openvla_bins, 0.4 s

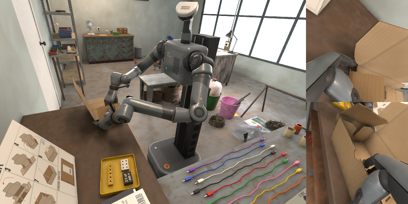R -282 50 1101, -4 86 50, -34 46 -82, 76, tips 16 -17 119, 29 107 123, 6 44 75, -13 40 67. L -287 85 897, -38 -21 90, 66 -74 11, 72, tips 17 13 122, 29 -107 123, 6 -44 75, -13 -40 67. Base. Camera 614, 4 -87 -49

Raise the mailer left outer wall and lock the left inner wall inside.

128 128 128 128 128 128 199 128 128 128 128 128 128 128 128 128 128 128 128 134 136 146 80 88 150 188 128 128 128 128 128 128 128 128 128 128 128 128 128 128 128
